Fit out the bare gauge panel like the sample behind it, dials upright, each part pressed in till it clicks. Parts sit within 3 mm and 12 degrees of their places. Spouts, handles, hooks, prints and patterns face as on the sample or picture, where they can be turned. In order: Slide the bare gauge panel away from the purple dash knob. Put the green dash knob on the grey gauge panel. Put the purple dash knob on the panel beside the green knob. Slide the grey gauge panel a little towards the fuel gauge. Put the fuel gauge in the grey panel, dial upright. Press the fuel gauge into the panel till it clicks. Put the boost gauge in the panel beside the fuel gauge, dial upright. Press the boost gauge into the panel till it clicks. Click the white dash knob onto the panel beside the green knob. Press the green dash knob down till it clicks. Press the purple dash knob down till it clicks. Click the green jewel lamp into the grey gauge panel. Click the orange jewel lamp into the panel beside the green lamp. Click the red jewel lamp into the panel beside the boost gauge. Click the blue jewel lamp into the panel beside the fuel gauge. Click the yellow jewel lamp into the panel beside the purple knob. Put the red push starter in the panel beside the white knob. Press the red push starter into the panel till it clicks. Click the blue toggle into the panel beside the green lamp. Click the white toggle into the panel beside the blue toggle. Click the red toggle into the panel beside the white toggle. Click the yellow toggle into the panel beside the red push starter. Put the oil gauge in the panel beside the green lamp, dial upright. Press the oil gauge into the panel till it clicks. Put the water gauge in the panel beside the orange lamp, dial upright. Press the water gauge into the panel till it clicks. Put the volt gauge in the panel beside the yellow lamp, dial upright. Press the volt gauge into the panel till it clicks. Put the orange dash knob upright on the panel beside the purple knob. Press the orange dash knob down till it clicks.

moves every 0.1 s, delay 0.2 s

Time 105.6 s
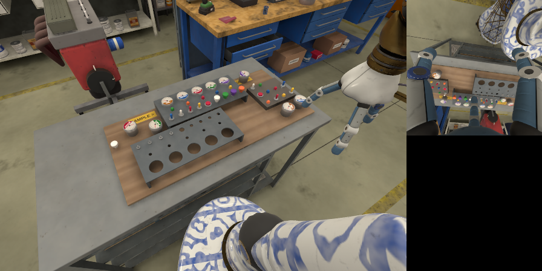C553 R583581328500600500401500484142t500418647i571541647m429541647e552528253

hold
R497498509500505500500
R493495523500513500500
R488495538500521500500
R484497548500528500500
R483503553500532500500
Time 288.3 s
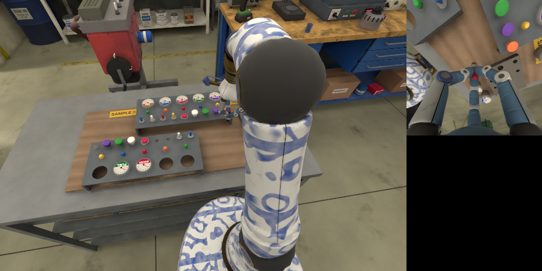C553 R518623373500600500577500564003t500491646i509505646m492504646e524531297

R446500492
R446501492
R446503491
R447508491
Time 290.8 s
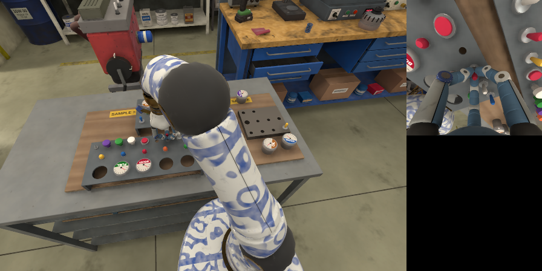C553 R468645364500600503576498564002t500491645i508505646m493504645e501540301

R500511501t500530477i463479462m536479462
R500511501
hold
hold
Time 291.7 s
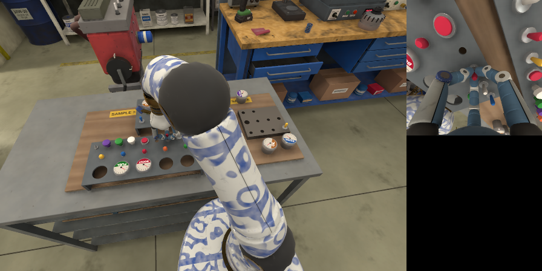C553 R468645364500600503576498564005t500489646i509505646m491505646e501540301

R500495500t500498499i502501500m499501500
R502483501t500495500i504503500m495503500
R508472502t500494500i505503500m494504500
R526474504t500494501i503502501
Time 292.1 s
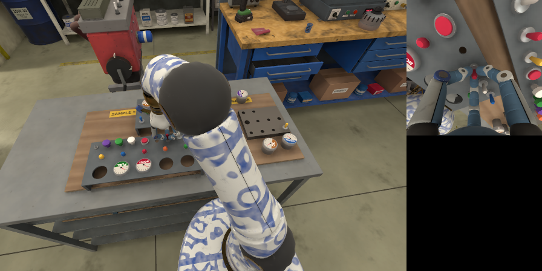C553 R469642364500600503576498564011t500486646i512507646m489506646e503539300

R544481507t500498501m498502501
R553489509m500500501
R555495509
R554498508499500500500t500501500
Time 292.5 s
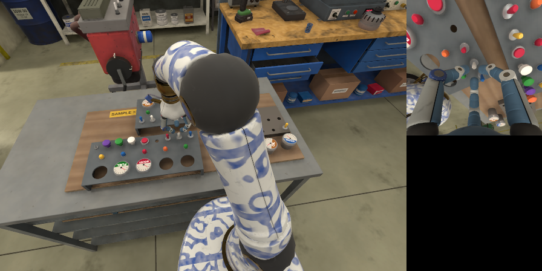C553 R488633367500600503576498564020t500482647i515509647m485509647e512534297

R556499509
R555500509
R555501509
R555500509
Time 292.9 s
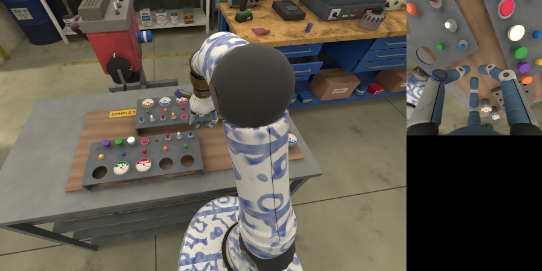C553 R509633371500600502576499564019t500483646i515509647m485509647e520532298

R555500509
R555500509
R555500509
R555500509499500500500
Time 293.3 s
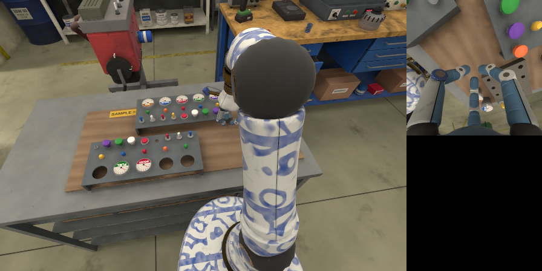C553 R533633375500600502577499564019t500483646i515509647m485509647e526533302

R555500509
R555500509
R555500509
R555501509
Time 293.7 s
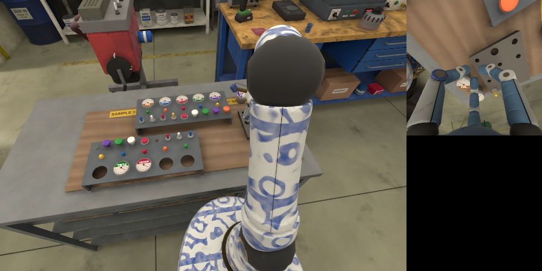C553 R560633380500600500576500564019t500483646i515509647m485509647e532536310

R555504509
R555509508
R551514508
R537522506
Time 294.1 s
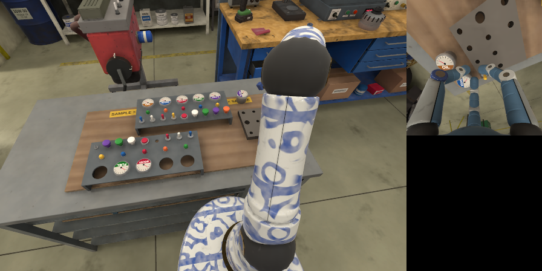C553 R583635384500600500576500564019t500483646i515509647m485509647e541542319

R523527504
R510519502
R503507501
hold
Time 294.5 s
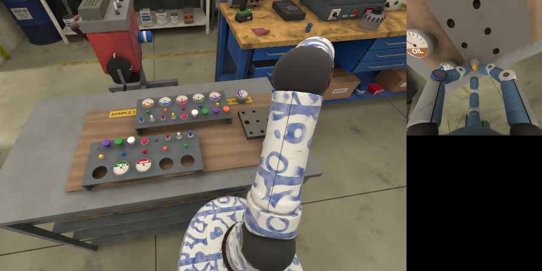C553 R592644385500600500576500564019t500483646i515509647m485509647e548548326

R499500500
hold
hold
hold
hold
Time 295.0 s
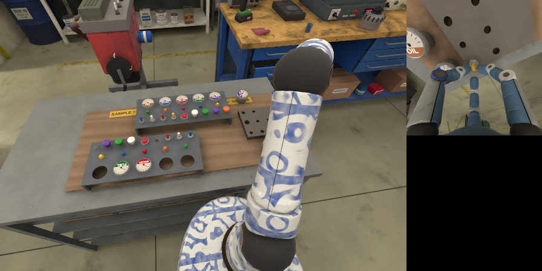C553 R592644386500600500576500564019t500483646i515509647m485509647e548548326

R500507500
R500513500e499506507
R500516500500500501500
R500515499
R501509499
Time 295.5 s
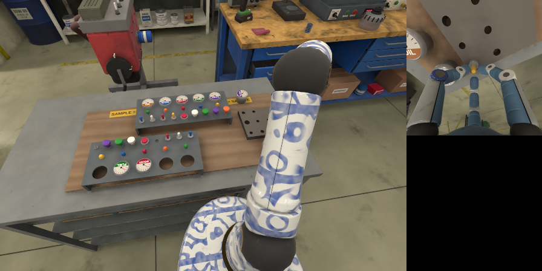C553 R592648386500600500576500565019t500483646i515509647m485509647e547550328

hold
hold
hold
Rt500505500i495497500m505497500
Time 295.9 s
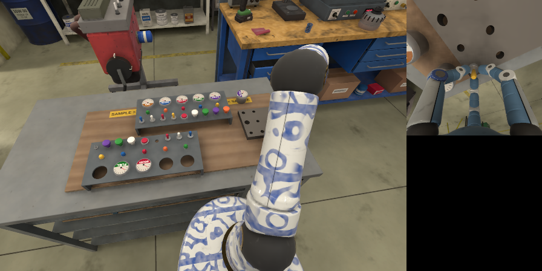C553 R592651386500600500576500565019t500483646i515509647m485509647e548551329

hold
Rt500505500i495497500
Rt500505500i495497499m505497499
Rt500505500i495497500m505497500
Rt500501499i498499499m501499499
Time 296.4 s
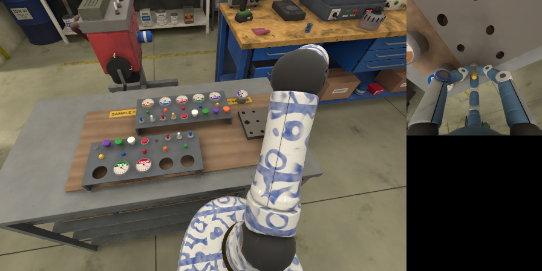C553 R592651386500600500576500565008t500488647i510506647m490506647e548551329

Rt500507495i489493493m510494493
Rt500515490i480488484m520489485
Rt500521487i474485479m526486480
Rm524486481
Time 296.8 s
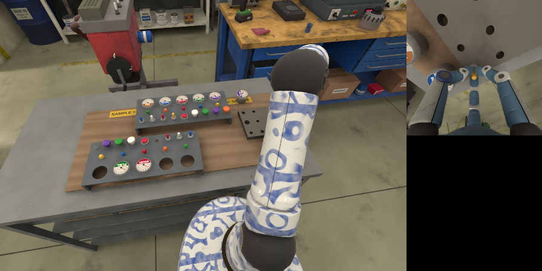C553 R592651386500600500576500565004t500489646i508505646m491505646e548551329

R500492500i476486482m524486482
R500477500
R496463499
R489454498
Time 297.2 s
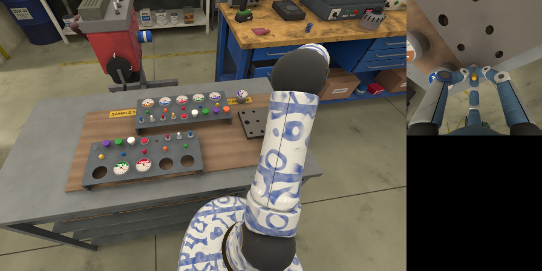C553 R592645386500600500576500564003t500490645i508505646m492505645e547549327

R478454497
R465460495499500500500
R456471493
R450482492
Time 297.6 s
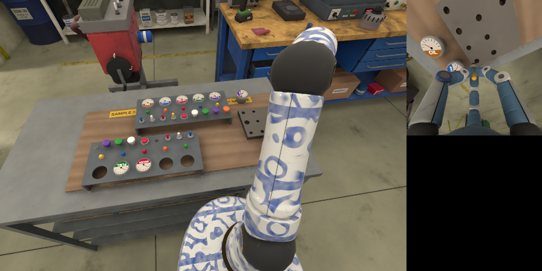C553 R580627384500600500577500564003t500490645i508505646m492505645e542541318

R447490491
R446495491
R446498491
R445500492i477485481
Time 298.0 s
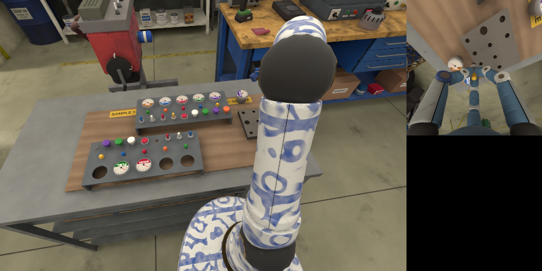C553 R561623380500600500577500564003t500490645i508505646m492505645e534534307

R445500491
R446500491499500500500
R446500491
R446500492
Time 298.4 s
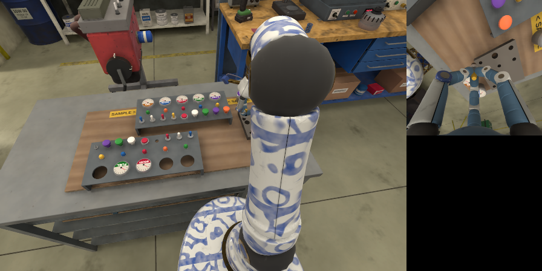C553 R537623376500600500577500564003t500490645i508505646m492505645e528532300

R446500492
R445500491
R446499491
R446499491
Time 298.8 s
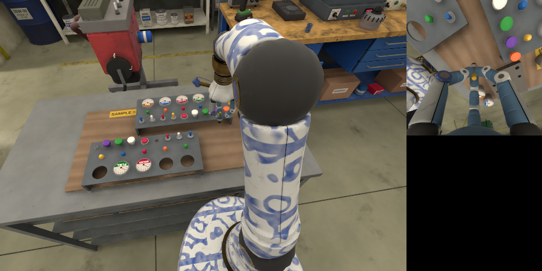C553 R513623372500600500577500564003t500490645i508505646m492505645e523531297

R446500492e481503499
R446500492
R446501492
R447503492
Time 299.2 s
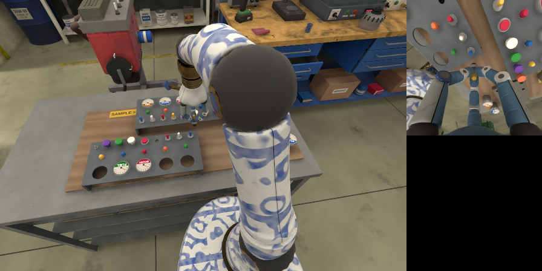C553 R489623368500600500577500564003t500490645i508505646m492505645e516533296

R447508492
R449514492
R457523493
R470532495
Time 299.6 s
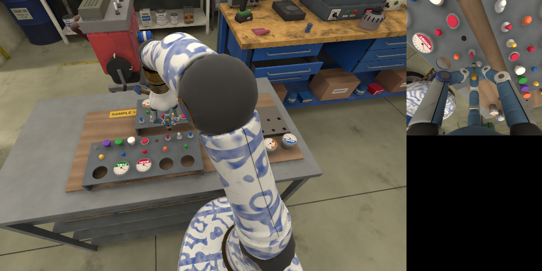C553 R464628364500600500577500564003t500490645i508505646m492505645e506537298

R483529497
R494517499
R500505500
R501501500
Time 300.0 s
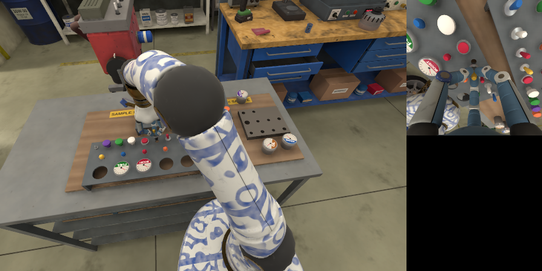C553 R457638362500600500577500564003t500490645i508505646m492505645e499542301

hold
R500500500
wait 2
R500504500t500527481i468480469m532481470
R500509500t500530478i465478464m535479465
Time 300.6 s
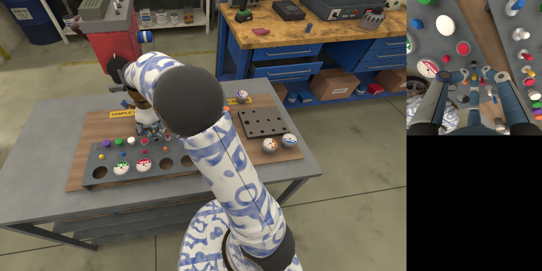C553 R457638363499600500577500564003t500490645i508505646m492505645e499542301

R500513500t500531477i465478463m535479464
R500514500
R500511500
R500507500
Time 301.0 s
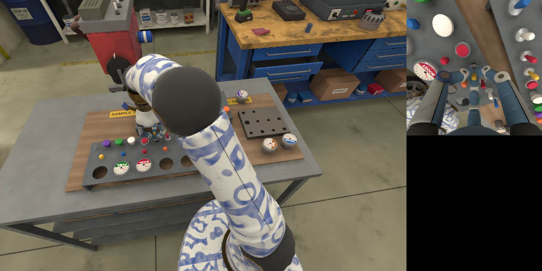C553 R457642363500600500577500564002t500490645i507504646m492504645e498543302

R500506500
R500507501
R500509501
R500511501
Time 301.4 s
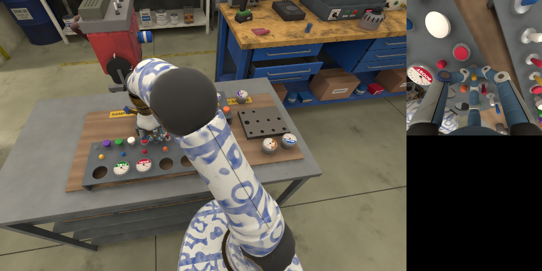C553 R457645363499600500577500564002t500491645i507505645m492504645e497544303

Ri464479463m536479463
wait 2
R500508501t500516491i479487485m521488485
R500505501t500499500i499500500m501500500
R499503501i501500500m499500500
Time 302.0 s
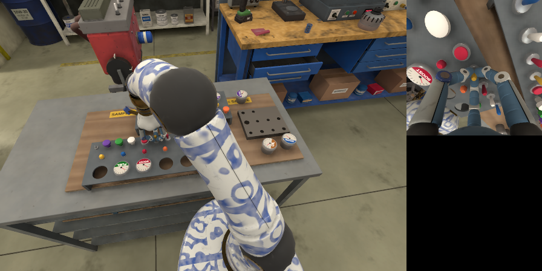C553 R457645363499600500576501564002t500491645i507505645m492505645e497544304

R499500501t500499500i501501500m499501500
R500499500t500499499i502501500m499501500
R500496500t500498500i502501500m499501500
R503484500t500490500i510505500m492505500
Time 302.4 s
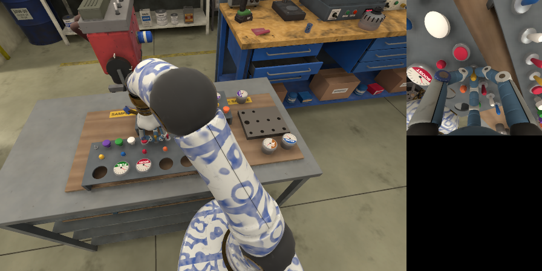C553 R457645363499600500576500564007t500488646i508506646m489506646e497544303

R509474500500501500500t500484501i514507501m485509500
R528478499500503500500t500481501i518509501m482510501
R545487499500505500500t500481501i518510501m483510501
R554493499500505500500t500486500i514508500m487508500
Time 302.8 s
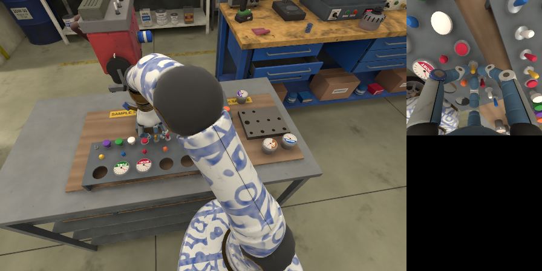C553 R460638363499600500577500564029t500476646i518511646m480511646e502539300

R555497499499505499500m492505500
R555499498499506499500i505503500
R555499499500506499500t500499500
R555500498500506499500
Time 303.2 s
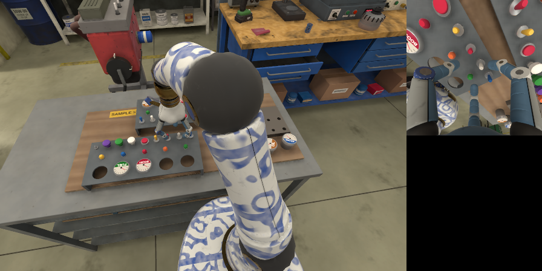C553 R486635362499600500583501556065t500459646i534520646m465520646e514533296

R555500499500506499500
R554500499500505500500
R555500499500505500500
R556500499499506499500
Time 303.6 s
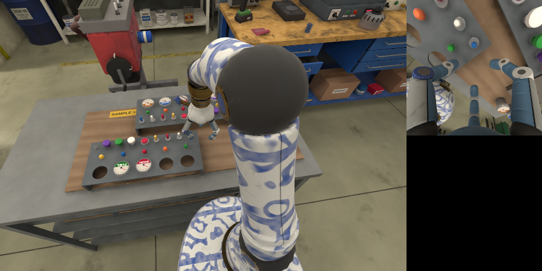C553 R510635362499600500587501549066t500459646i535520647m465521646e523530293

R555500499499506499500
R554500499500506499500
R554500499500506499500
R555501499500505499500
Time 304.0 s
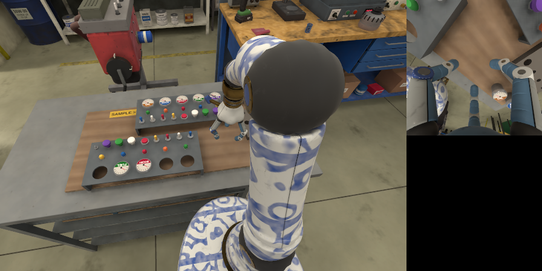C553 R534635362499600500591501541066t500459646i535520647m465521646e529529293

R554503499500505499500
R554508499500506500500
R551514499500506500500e505508521
R539521499500505499500
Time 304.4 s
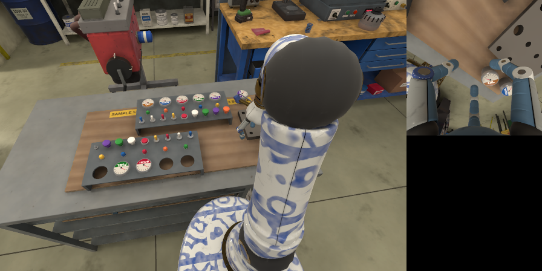C553 R558637362499600500594501533066t500459646i535520647m465521646e534530298

R523525500500503499500
R511518500500502499500
R504508500
hold
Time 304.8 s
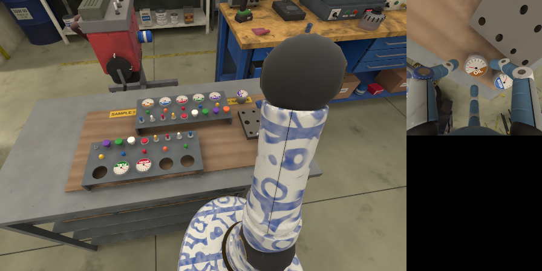C553 R570645361499600499596501528066t500459646i535520647m465521646e535534307

R499500500
hold
hold
R500505500
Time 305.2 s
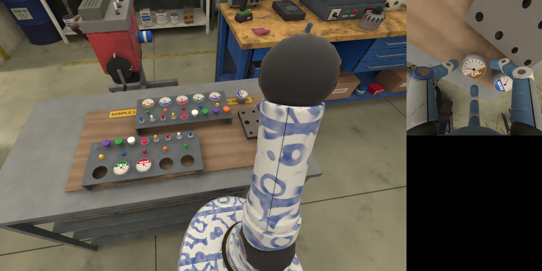C553 R570646361500600499596500528066t500459646i535520647m465521646e535534307

R500511500
R500513500
R501511499
R501506500501500500500
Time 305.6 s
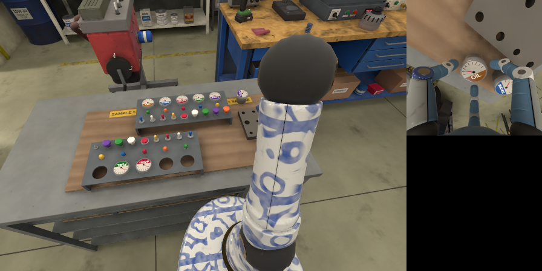C553 R570650361500600499596500528066t500459646i535520647m465521646e535536310

R500502500
hold
hold
Rt500502500i498499500m502499500
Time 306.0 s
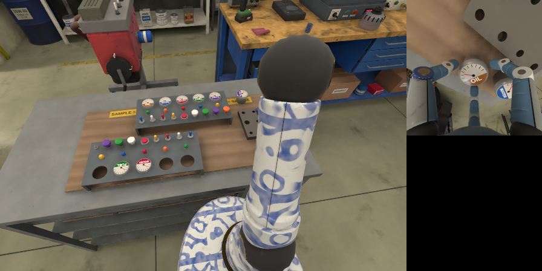C553 R570652361500600500596500528066t500459646i535520647m465521646e535536310

Rt500505500i496498500m504498500
hold
Rt500505500i496498500m504497500
Rt500505500i496498500m504497500
R500500500t500499500i496498500m504497500
Rt500501500i499500500m501500500
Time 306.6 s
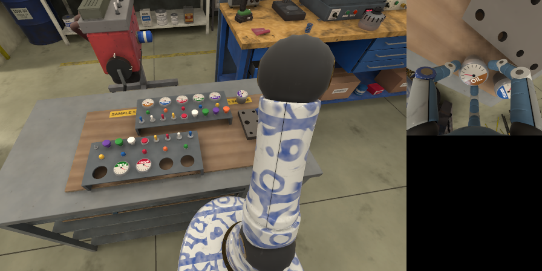C553 R570652361500600500596500528056t500464647i531518647m469518647e535536310

Rt500511497i487492496m513493496
Rt500522492i475486489m525486489
Rt500529488i467481482m533481482
R499497500500499500500t500527489
R497484499500494500500m532480482
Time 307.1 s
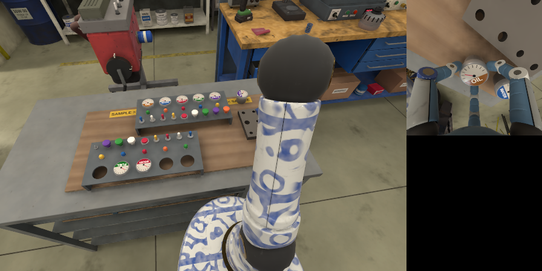C553 R570652361500600500596500528051t500467646i529517646m471517646e535536310

R491470498500488500500
R477464494500480500500
R462467490500475500500
R452476488500472500500
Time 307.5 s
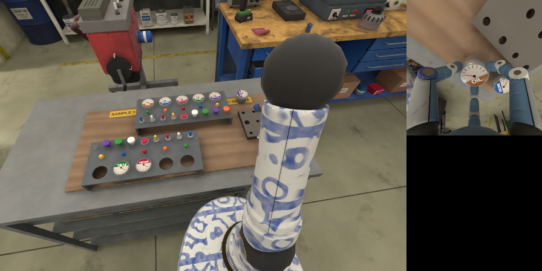C553 R563639360500600500587500549051t500467646i529517646m471517646e535531301

R447486487499472500500
R445494486499472500500
R444497486500472501500
R444499486500472501500
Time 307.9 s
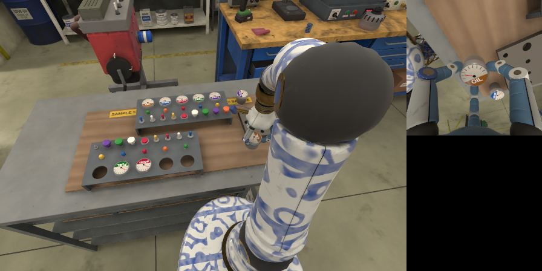C553 R540634354501600501560499580051t500467646i529517646m471517646e535527286

R443500486499472501500
R443500486499472501500
R443500486499471501500
R444500486500472501500
